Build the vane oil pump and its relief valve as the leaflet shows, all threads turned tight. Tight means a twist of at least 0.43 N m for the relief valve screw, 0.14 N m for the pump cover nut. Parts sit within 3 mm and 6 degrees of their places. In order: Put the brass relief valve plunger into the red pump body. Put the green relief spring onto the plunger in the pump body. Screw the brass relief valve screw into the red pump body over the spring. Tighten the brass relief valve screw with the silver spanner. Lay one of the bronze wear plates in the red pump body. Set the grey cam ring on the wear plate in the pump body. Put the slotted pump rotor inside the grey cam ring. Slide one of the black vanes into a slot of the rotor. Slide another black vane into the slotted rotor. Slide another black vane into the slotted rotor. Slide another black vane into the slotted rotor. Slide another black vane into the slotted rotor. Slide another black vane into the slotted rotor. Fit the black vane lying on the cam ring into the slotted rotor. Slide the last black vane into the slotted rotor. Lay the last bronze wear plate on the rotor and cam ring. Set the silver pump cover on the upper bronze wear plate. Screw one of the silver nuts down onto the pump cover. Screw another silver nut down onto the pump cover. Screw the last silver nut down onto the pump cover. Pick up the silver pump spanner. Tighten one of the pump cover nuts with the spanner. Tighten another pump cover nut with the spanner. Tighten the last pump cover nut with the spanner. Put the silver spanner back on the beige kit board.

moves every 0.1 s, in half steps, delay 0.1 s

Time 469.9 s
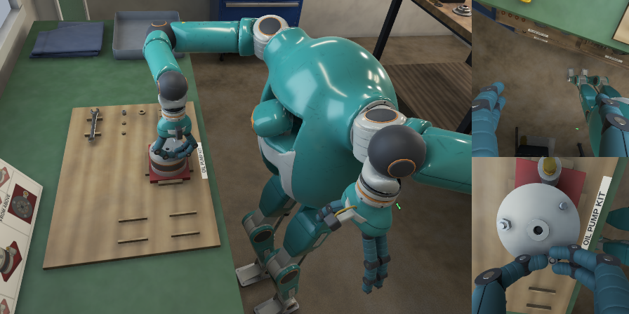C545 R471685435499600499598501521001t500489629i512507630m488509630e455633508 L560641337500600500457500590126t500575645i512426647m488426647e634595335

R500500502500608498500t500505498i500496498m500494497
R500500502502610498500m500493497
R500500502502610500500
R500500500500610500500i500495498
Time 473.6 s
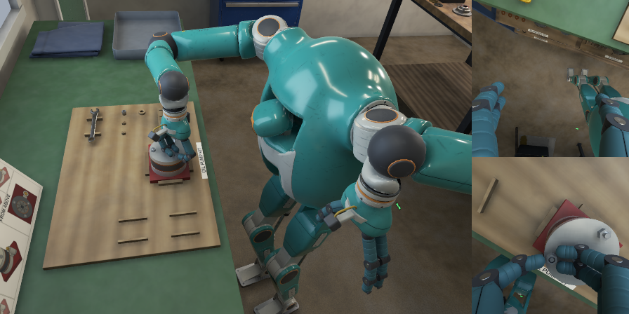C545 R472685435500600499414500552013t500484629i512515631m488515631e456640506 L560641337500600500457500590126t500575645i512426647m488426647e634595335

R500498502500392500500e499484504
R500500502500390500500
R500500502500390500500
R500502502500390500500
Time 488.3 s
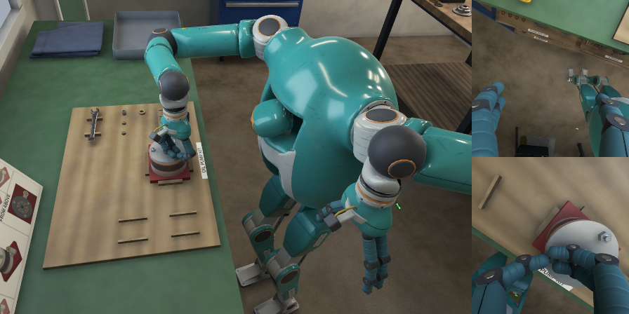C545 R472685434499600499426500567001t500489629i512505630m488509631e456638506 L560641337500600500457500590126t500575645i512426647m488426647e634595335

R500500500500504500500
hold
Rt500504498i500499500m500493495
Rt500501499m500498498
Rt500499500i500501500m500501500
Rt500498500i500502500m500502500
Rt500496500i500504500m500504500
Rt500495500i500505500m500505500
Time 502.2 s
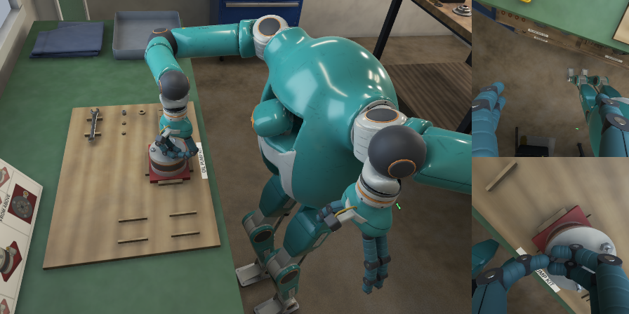C545 R473685435500600499415500553000t500490629i512509632m488503629e456639506 L560641337500600500457500590126t500575645i512426647m488426647e634595335

hold
hold
R498502500500500500500t500506496i500493496m500498499
Rt500503497i500497497m500502499
Rt500496500i500504498m500509501
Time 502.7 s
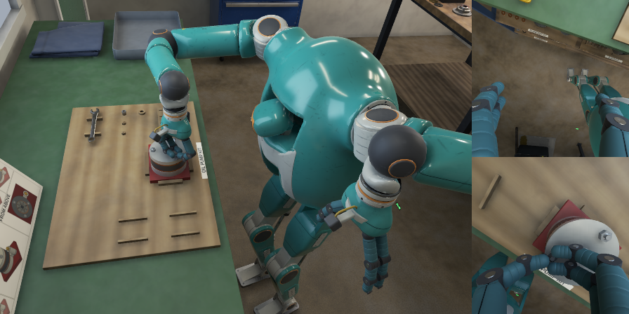C545 R473685434500600499421500561000t500490629i512509632m488503629e456639506 L560641337500600500457500590126t500575645i512426647m488426647e634595335

Rt500491501i500508499m500513501
Rt500490502i500509500m500515502
R498500498t500494501m500513502
Rt500498500m500506501
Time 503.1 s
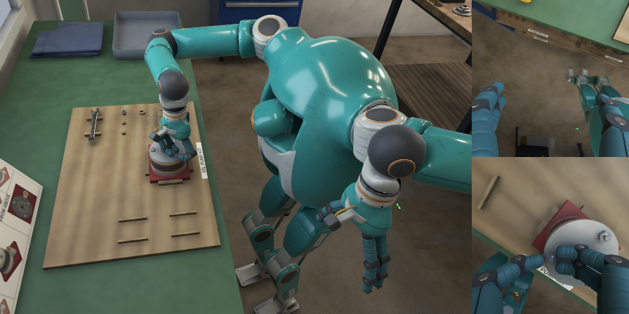C545 R472685435500600499421500561019t500481630i512517631m488517630e456639506 L560641337500600500457500590126t500575645i512426647m488426647e634595335

Rt500500499i500501500m500501500
Rm500499500
hold
R500496500
R500476500e496472499
R500460500e494450499
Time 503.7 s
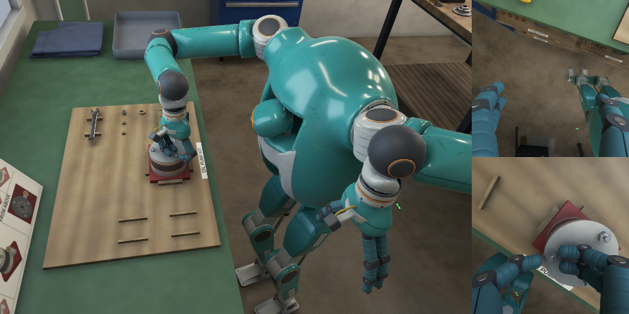C545 R472684434500600499421501561020t500481629i512518631m488518631e456637506 L560641337500600500457500590126t500575645i512426647m488426647e634595335

R500468500e496460499
hold
R500500502
hold
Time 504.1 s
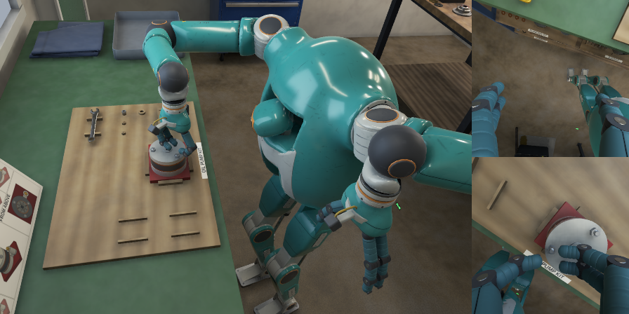C545 R472679434500600499421500561020t500481629i512518631m488518631e455632506 L560641337500600500457500590126t500575645i512426647m488426647e634595335

R499498504500496500500
R482486523502476500500
R462476547502452500500
R445482570500430500500
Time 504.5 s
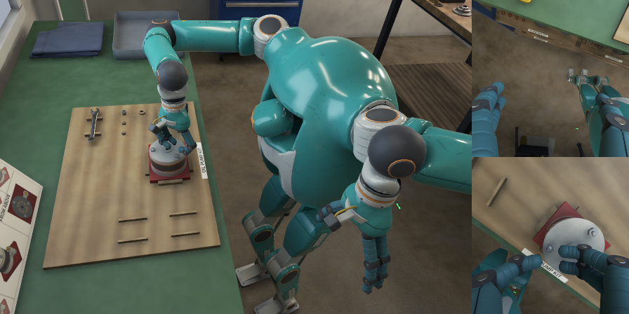C545 R469677438500600500414500551020t500481629i512518631m488518631e455630512 L560641337500600500457500590126t500575645i512426647m488426647e634595335

R436498584500416500500
R430510589500410500500
R432518589500410500500
R432524589500410500500
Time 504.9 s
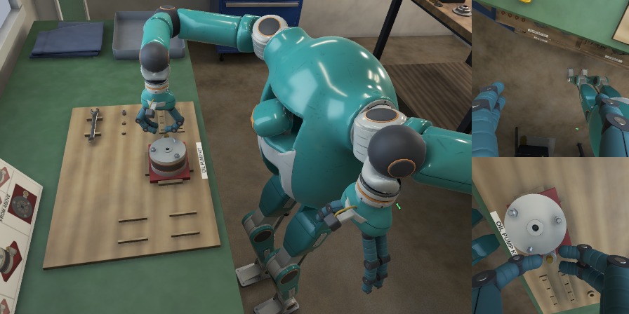C545 R456677456500600500400500493020t500481629i512518631m488518631e460628532 L560641337500600500457500590126t500575645i512426647m488426647e634595335

R432528587500410500500
R432530587500410500500
R432530587500410502500
R434530587498412502500
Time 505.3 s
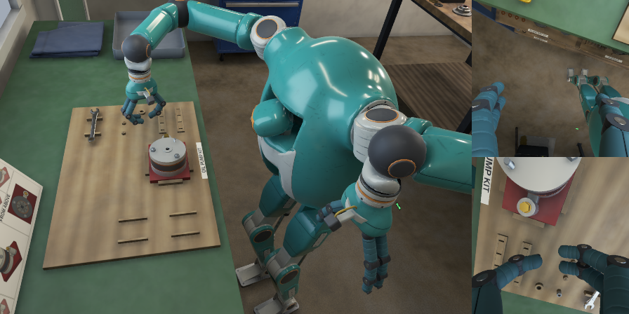C545 R441683475500600500425500433020t500481629i512518631m488518631e468627546 L560641337500600500457500590126t500575645i512426647m488426647e634595335

R434530587498410500500e527486538
R432530587500410500500
R434530585500412502500
R442534575500422502500
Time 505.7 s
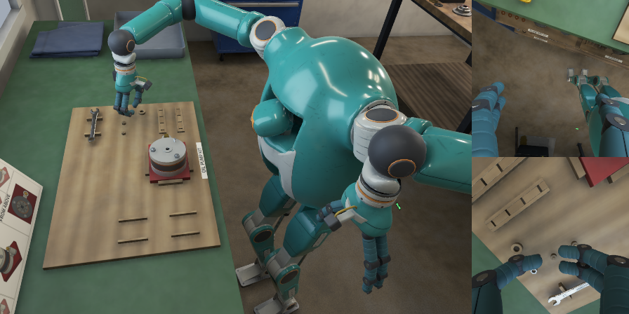C545 R426689493500600499481499402020t500481629i512518631m488518631e473625553 L560641337500600500457500590126t500575645i512426647m488426647e634595335

R452534561500436502500
R473524533500462502500
hold
R500500500
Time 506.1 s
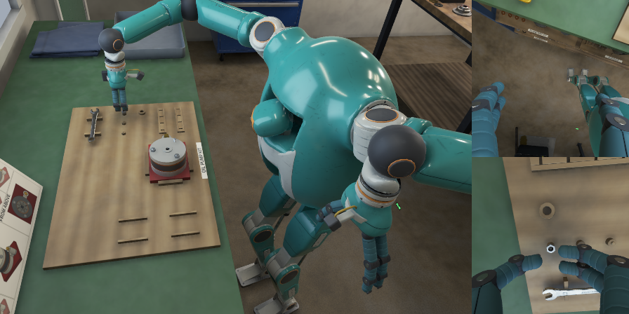C545 R418695504500600499519499402020t500481629i512518631m488518631e473627554 L560641337500600500457500590126t500575645i512426647m488426647e634595335

hold
R500502500
R500518500
R502534500
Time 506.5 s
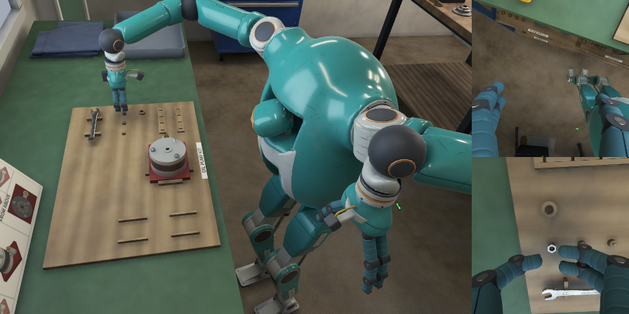C545 R418696504499600499519500402020t500481629i512518631m488518631e473627554 L560641337500600500457500590126t500575645i512426647m488426647e634595335

R502538498502498500500
R500530500
R500516500500500500500
hold
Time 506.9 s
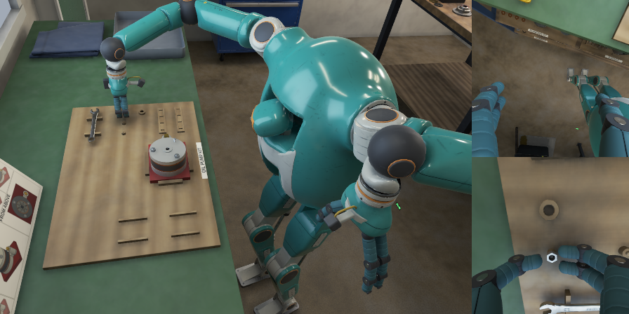C545 R418703504500600500520501402020t500481629i512518631m488518631e473630553 L560641337500600500457500590126t500575645i512426647m488426647e634595335

hold
Rt500504500i500496500m500496500
Rt500505500i500495500m500495500
Ri500495500m500495500
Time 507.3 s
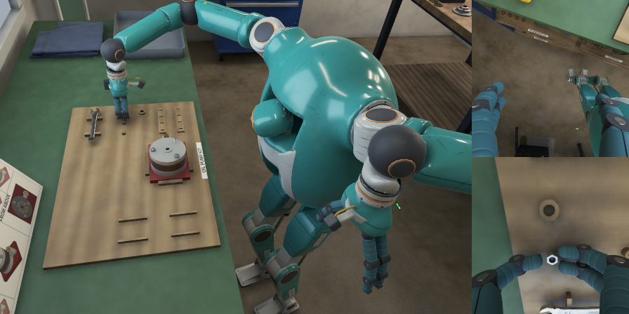C545 R418703504499600500519500402015t500484629i512516631m488516631e473630553 L560641337500600500457500590126t500575645i512426647m488426647e634595335

Rt500503500i500495500m500495500
Rt500503500i500495500m500495500
Rt500503500i500495500m500495500
Rt500503500i500495500m500495500
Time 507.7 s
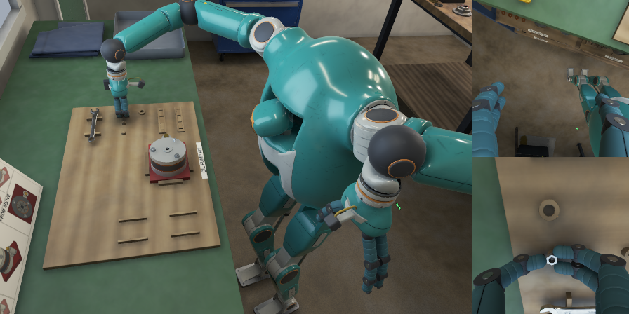C545 R418703504499600500519500402006t500487630i512510631m488510631e473630553 L560641337500600500457500590126t500575645i512426647m488426647e634595335

Rt500499500i500495500m500495500
Rt500499500i500499500m500497500
Rt500502498i500498498m500499498
Rt500506497i500497497m500498498
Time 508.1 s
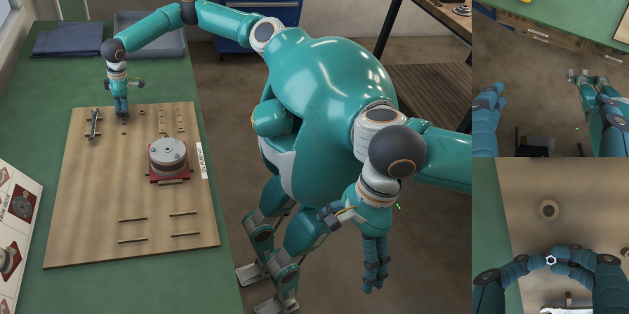C545 R418703504499600500519500402004t500486630i512509631m488507631e473630553 L560641337500600500457500590126t500575645i512426647m488426647e634595335

Rt500508495i500495496m500497497
Rt500506497
Ri500494497m500495497
Rt500505498m500495498
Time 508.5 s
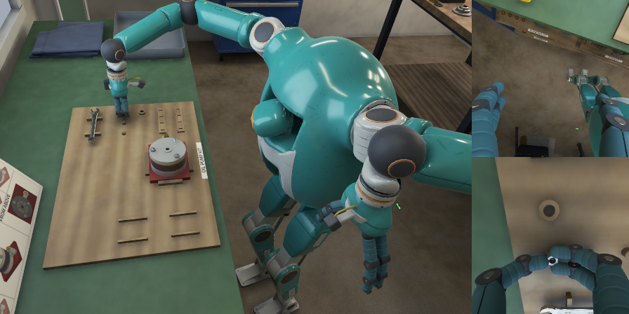C545 R418703504499600500519500402001t500489628i512508630m488507630e473630553 L560641337500600500457500590126t500575645i512426647m488426647e634595335

R500492498t500503499i500496499m500497499
R500482498
R500464498i500497498
R505452495500494500500
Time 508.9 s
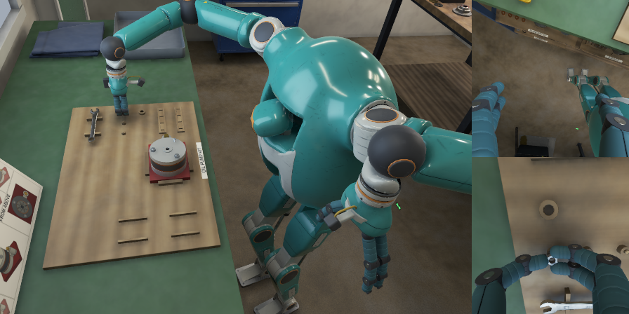C545 R418699504499600500519500402001t500489629i512508631m488507630e473628553 L560641337500600500457500590126t500575645i512426647m488426647e634595335

R524456477500466500500
R543466456500436500500
R551474444500422500500e497486496
R553476442500420500500
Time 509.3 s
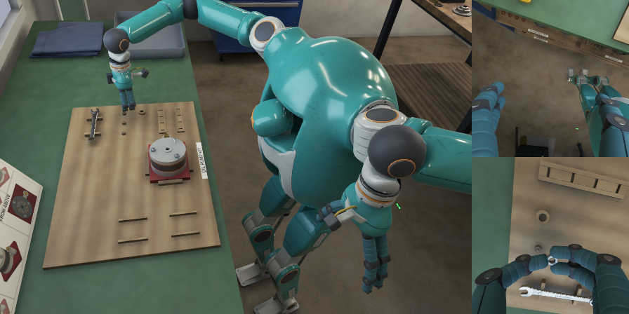C545 R426691496499600500555500417001t500489629i512508630m488507630e473625553 L560641337500600500457500590126t500575645i512426647m488426647e634595335

R555478442500420500500
R555480442500418500500
R553478442500420500500
R555476442500420498500
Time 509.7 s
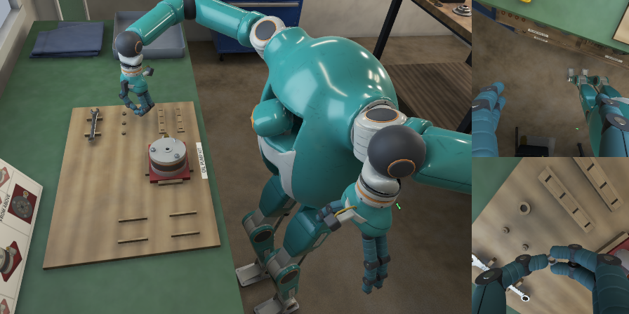C545 R438686483498600500593501463001t500489629i512508630m488507630e471625550 L560641337500600500457500590126t500575645i512426647m488426647e634595335

R555476442500420498500
R555476442500418500500
R555478442500418500500
R555478444500420500500e475502460
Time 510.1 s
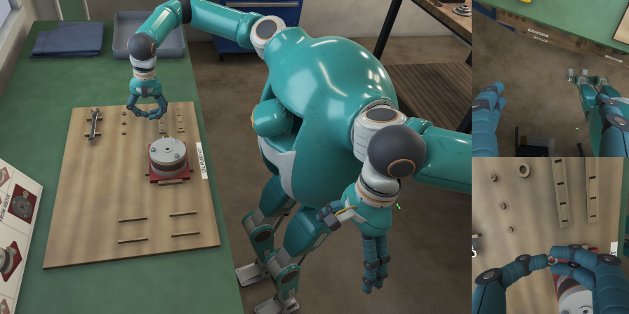C545 R450681471499600499598501522001t500489629i512508630m488507630e466626544 L560641337500600500457500590126t500575645i512426647m488426647e634595335

R555478442500420498500e474500454
R555478442500418500500
R554480440500418500500
R553490442500420500500
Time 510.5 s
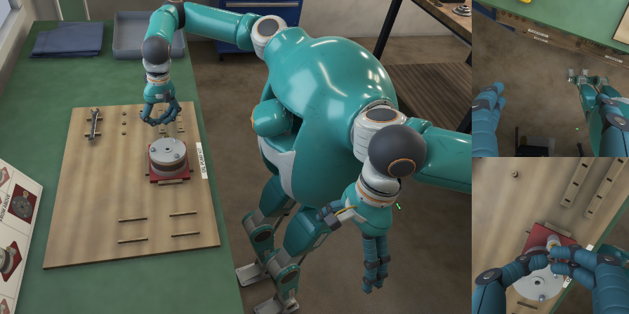C545 R461676458499600499568501574001t500489629i512508630m488507630e461627532 L560641337500600500457500590126t500575645i512426647m488426647e634595335

R543504454500436498500
R533516466500452498500
R517528483500474500500
R505534495
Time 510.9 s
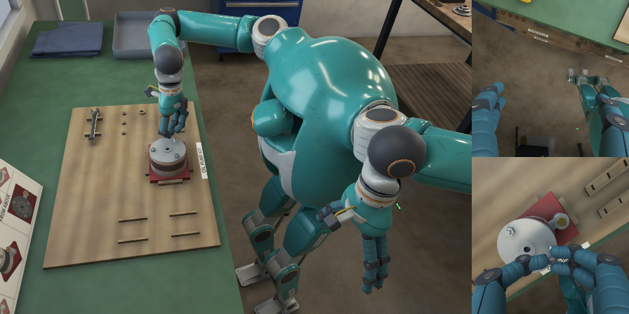C545 R469679451500600500536500593001t500489629i512508630m488507630e458631524 L560641337500600500457500590126t500575645i512426647m488426647e634595335

R500524500
hold
hold
hold
R500506502
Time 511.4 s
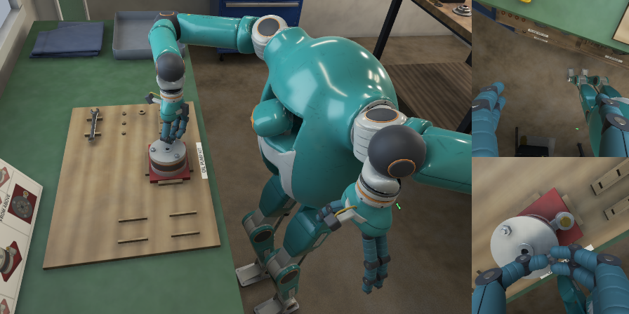C545 R469682451500600499536501593001t500489629i512508630m488507630e458632524 L560641337500600500457500590126t500575645i512426647m488426647e634595335

R498510502
R498510500
R500508500
R500508500
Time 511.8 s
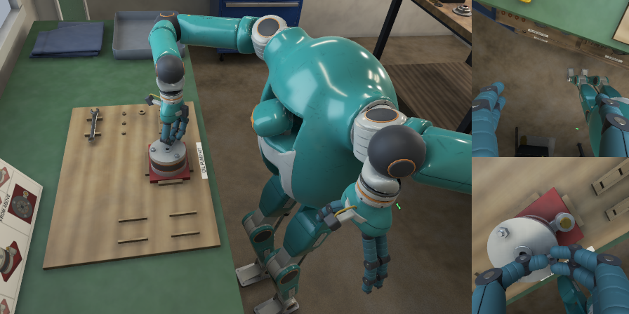C545 R468684451500600499537501593001t500489629i512508630m488507630e458634524 L560641337500600500457500590126t500575645i512426647m488426647e634595335

R500508500
hold
hold
hold
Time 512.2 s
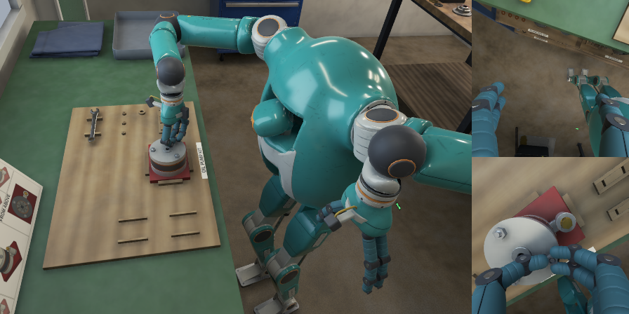C545 R469685451500600499537501593001t500489629i512508630m488507630e458634524 L560641337500600500457500590126t500575645i512426647m488426647e634595335

R498500500500546500500
R498500502500590500500
R498500502500606500500
R498500502500608500500t500505497i500497499m500495497
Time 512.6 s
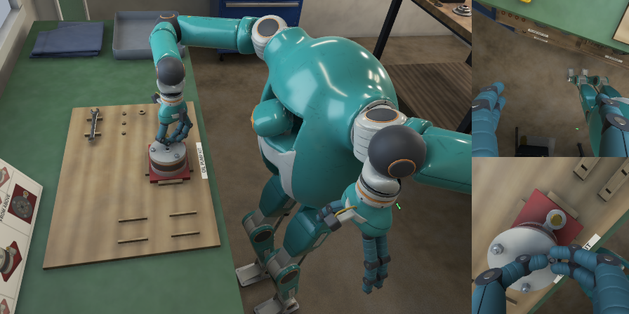C545 R468685451500600499578501563001t500489629i512507630m488507630e459635525 L560641337500600500457500590126t500575645i512426647m488426647e634595335

R498500502500608500500t500506497i500496499
R498500502500608500500
R501500504500610500500
R501500504498608500500i500495498m500494497
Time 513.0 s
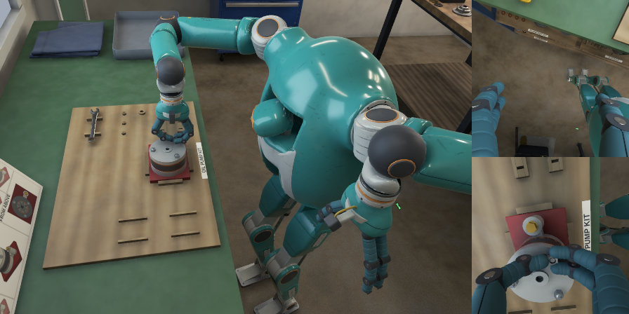C545 R468685451499600500599501488001t500490629i512507631m488507630e459636525 L560641337500600500457500590126t500575645i512426647m488426647e634595335

R500500502498606500500e501498504
R502500502500608498500
R502500502500610498500
R502500502500608498500
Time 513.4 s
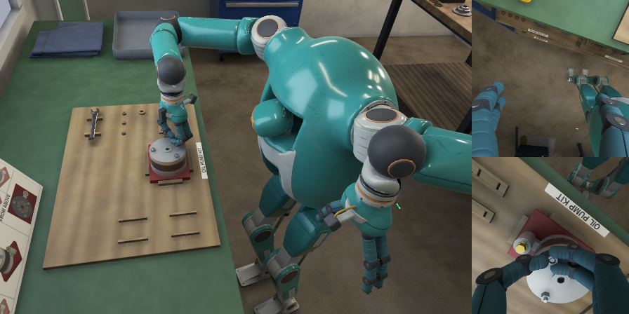C545 R468685452500600499561500421000t500490629i512507631m488507630e459636525 L560641337500600500457500590126t500575645i512426647m488426647e634595335

R502500502500608500500
R502500502500608500500
R502500502500608500500
R502500500500608500500
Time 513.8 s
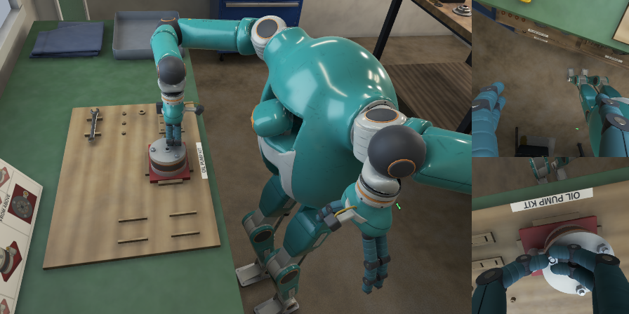C545 R469685452499600499486499401000t500490629i512507631m488507630e459638525 L560641337500600500457500590126t500575645i512426647m488426647e634595335

R502500500500610500500
R502498500498610500500
R502498500498608498500
R502500500500606498500
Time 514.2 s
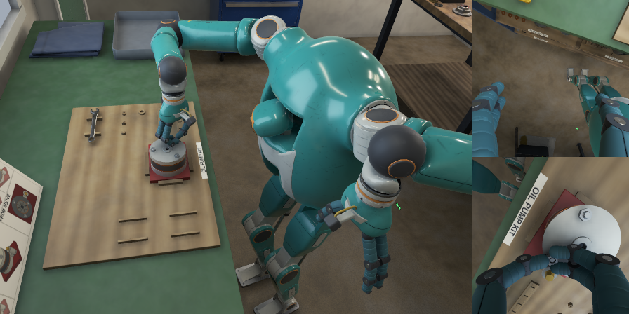C545 R469685452499600499419499441000t500490629i512507631m488507630e459640525 L560641337500600500457500590126t500575645i512426647m488426647e634595335

R500500498500608500500
R500500498500610500500e498486498
R500500498500608500500e496476501
R500498498500608498500
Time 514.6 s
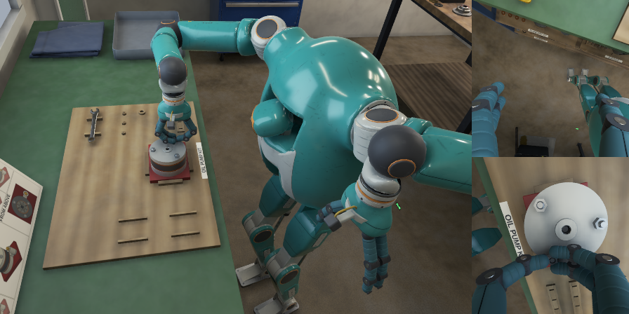C545 R469685451499600499401499517000t500489629i512507631m488507630e459638524 L560641337500600500457500590126t500575645i512426647m488426647e634595335

R500498498500608498500
R500500498500602500500
R500500500500566500500
Ri500497498m500496498
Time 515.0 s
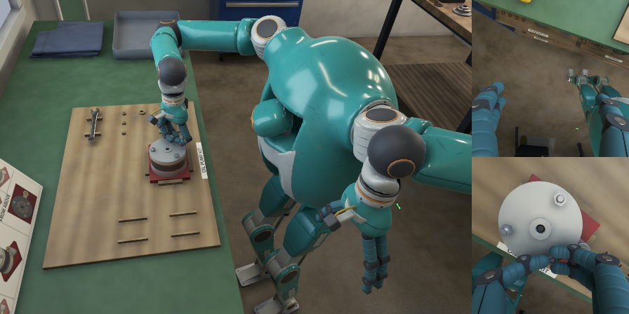C545 R469685451500600499433500574000t500489629i512507631m488507630e459639524 L560641337500600500457500590126t500575645i512426647m488426647e634595335

R500500500500504500500t500504497
Rt500505497
Rt500504497
Rt500503498i500498499m500497499
Rt500501500i500499500m500499500
Rt500499500i500501500m500501500
Rt500498500i500502500m500502500
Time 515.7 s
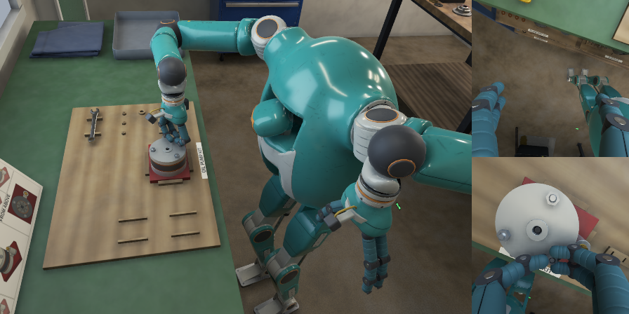C545 R469685451499600499434500575003t500488630i512508631m488508631e459639524 L560641337500600500457500590126t500575645i512426647m488426647e634595335

Rt500497499i500504499m500503499
Rt500496500i500505500m500504500
Rt500496500i500507500m500506500
Rt500499500i500506500m500506500
Ri500503500m500503500
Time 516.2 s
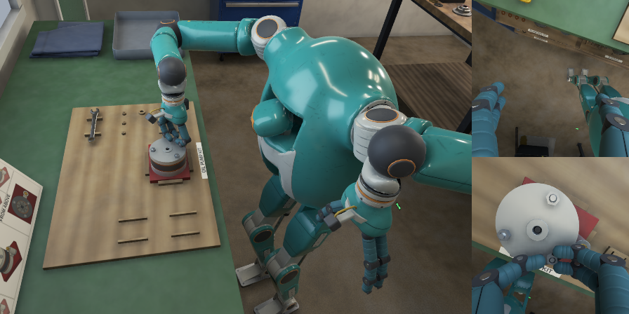C545 R469685451500600499434500575012t500484629i512513631m488513631e459639524 L560641337500600500457500590126t500575645i512426647m488426647e634595335

hold
R500498500500492500500i500499500
R500498502500456500500
R499498504498416500500
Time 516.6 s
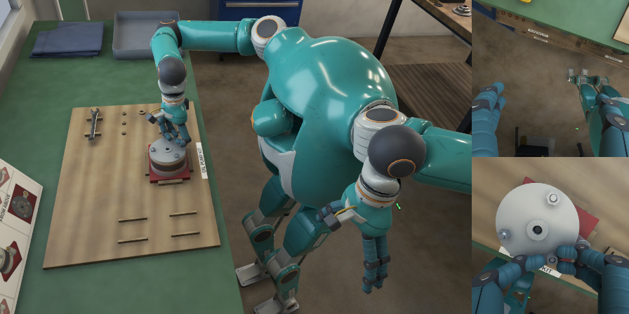C545 R469685451500600499430500571013t500485629i512515631m488515631e459638524 L560641337500600500457500590126t500575645i512426647m488426647e634595335

R499498504498396500500
R500498502500392502500
R500500500500390502500
R500500500500390500500
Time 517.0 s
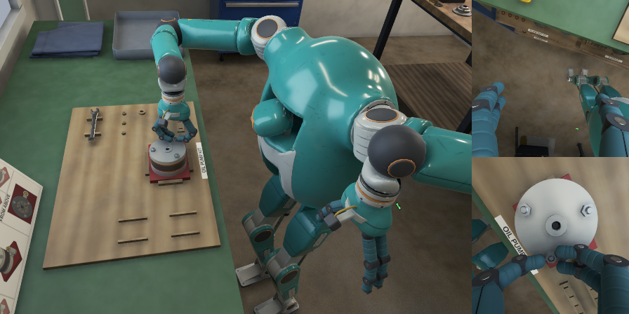C545 R469685452499600499400499503013t500485629i512514631m488515631e459637525 L560641337500600500457500590126t500575645i512426647m488426647e634595335

R498500502500390500500e499486504
R498500502500390502500
R498500502500392502500
R498500500500392502500
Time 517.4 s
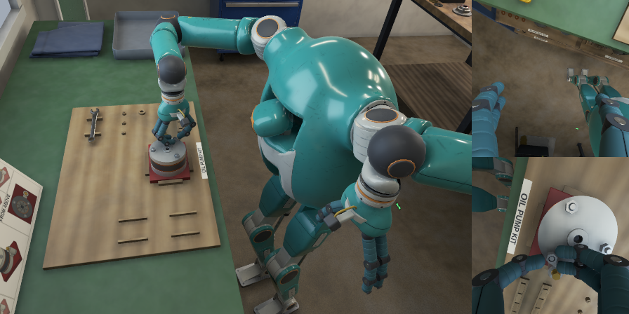C545 R469685452499600499428499430013t500485629i512514631m488515631e459635526 L560641337500600500457500590126t500575645i512426647m488426647e634595335

R498500500500390500500
R498500500500390500500
R498500500500390502500
R500500500500390502500
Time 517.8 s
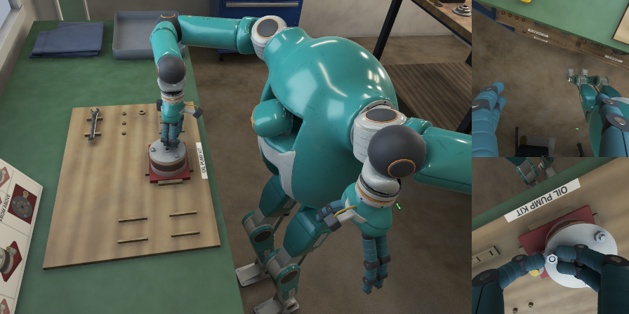C545 R469685452500600499501499400013t500485629i512514631m488515631e459635526 L560641337500600500457500590126t500575645i512426647m488426647e634595335

R500500500500392500500
R498500500500390500500
R498500498500390502500
R500500498500392502500
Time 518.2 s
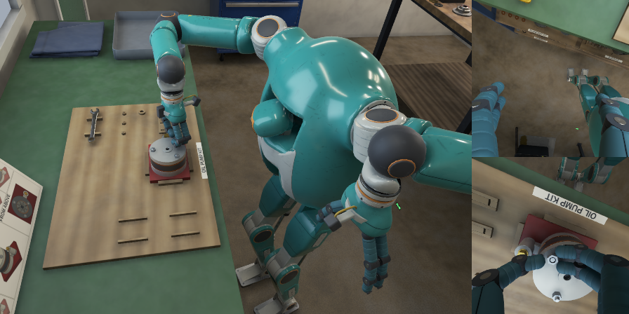C545 R468685452500600499573499431013t500485629i512514631m488515631e459634526 L560641337500600500457500590126t500575645i512426647m488426647e634595335

R500500498500392502500
R500500498500390500500
R500500498500390500500e498490498
R502500498500390502500
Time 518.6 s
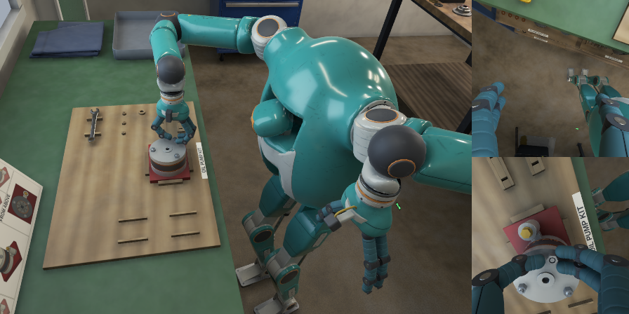C545 R468685451500600499600500504013t500485629i512514631m488515631e459633526 L560641337500600500457500590126t500575645i512426647m488426647e634595335

R502500500500390502500
R500498498500392502500
R500500498500390500500
R502502500500396500500
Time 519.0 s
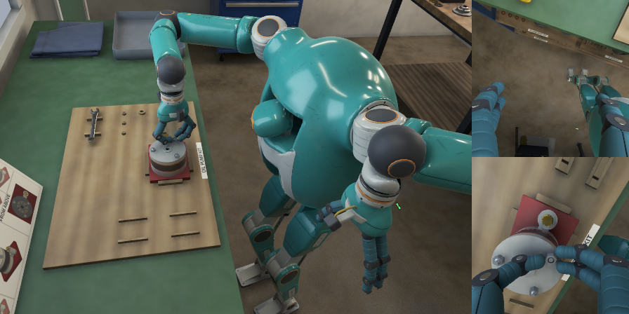C545 R468685451499600499566501575013t500485629i512514631m488515631e458632525 L560641337500600500457500590126t500575645i512426647m488426647e634595336

R502504500500434500500
R500502500
hold
hold
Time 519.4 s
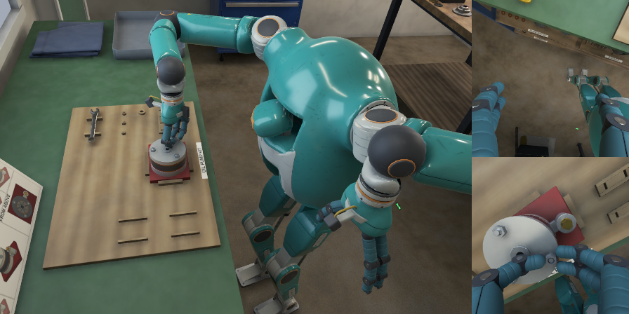C545 R469685451500600499532501595013t500485629i512514631m488515631e458632525 L560641337500600500457500590126t500575645i512426647m488426647e634595335

Rt500504501i500495500m500495500
hold
Rt500504500i500495500m500495500
Rt500499500i500495500m500495500
Ri500495500m500495500
